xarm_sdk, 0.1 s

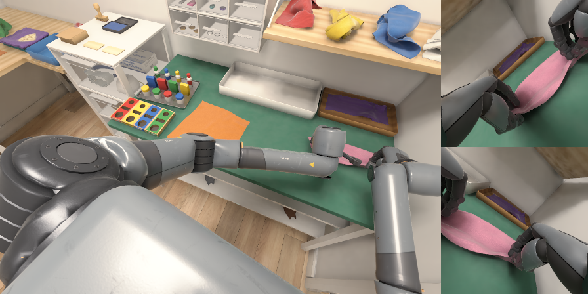R 648 -250 37, 19 0 -98, 98 0 19, 0, tips 16 50 120, 24 54 124, 6 56 125, -13 49 121. L 632 -74 29, 11 -1 -99, -99 1 -11, 19, tips 17 -29 123, 25 -64 125, 6 -64 124, -14 -64 121. Base. Camera 111 37 611, 48 29 -83, 52 -85 0
right.set_servo_cartesian([648.4, -250.0, 37.5, 169.0, 0.0, 89.9])
right.set_gripper_position(0)
right.move_thumb(15.7, 49.7, 119.9)
right.move_index(24.1, 53.6, 124.0)
right.move_middle(5.6, 56.4, 125.2)
right.move_ring(-12.8, 49.2, 121.4)
left.set_servo_cartesian([631.6, -74.1, 28.8, -173.5, -0.4, -90.6])
left.set_gripper_position(165)
left.move_thumb(17.2, -29.2, 123.1)
left.move_index(25.1, -64.2, 124.8)
left.move_middle(5.6, -64.5, 124.5)
left.move_ring(-14.1, -63.9, 120.8)
base.move(0.0, 0.0, 0.0)

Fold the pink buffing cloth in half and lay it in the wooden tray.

right.set_servo_cartesian([643.6, -250.4, 36.2, 170.8, 0.0, 89.9])
right.move_thumb(21.6, 72.9, 105.7)
right.move_index(22.1, 34.9, 114.9)
right.move_middle(5.6, 44.4, 119.2)
left.set_servo_cartesian([619.3, -75.6, 28.6, -175.3, -0.3, -90.5])
left.set_gripper_position(167)
left.move_thumb(17.1, -28.9, 123.0)
left.move_index(24.7, -64.8, 124.0)
left.move_middle(5.6, -64.9, 124.5)
left.move_ring(-14.4, -63.9, 120.8)
